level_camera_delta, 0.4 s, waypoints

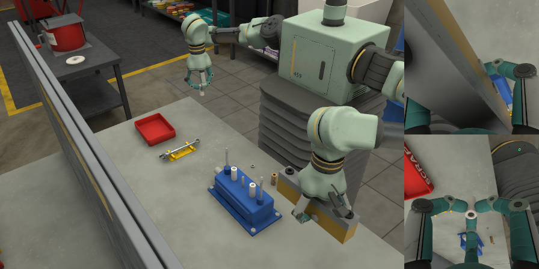R -44 613 1102, 3 100 -9, 96 -6 -27, 13, tips 0 -15 131, 12 7 131, -12 6 132. L 209 592 461, -3 100 -2, -83 -3 -55, 27, tips 0 21 133, 19 -11 132, -19 -11 133. Base. Camera 777, -4 60 80, 100 7 0

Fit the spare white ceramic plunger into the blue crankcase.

R529482392499505499488t500507496i491496494m508494494 L500493501500500500485t500494495i498504497m503505496 B500500500
